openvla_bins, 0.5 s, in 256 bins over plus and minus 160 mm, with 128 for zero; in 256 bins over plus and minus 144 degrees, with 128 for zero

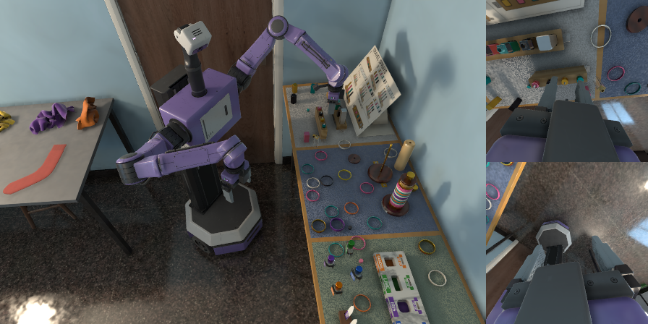R -17 95 1162, 9 64 77, -59 65 -48, 94. L 441 -266 1610, 9 62 78, -30 76 -58, 37. Base. Camera 1263, -9 -64 -77

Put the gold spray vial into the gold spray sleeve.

128 128 128 128 128 128 255 83 203 124 129 137 139 101 128 128 128
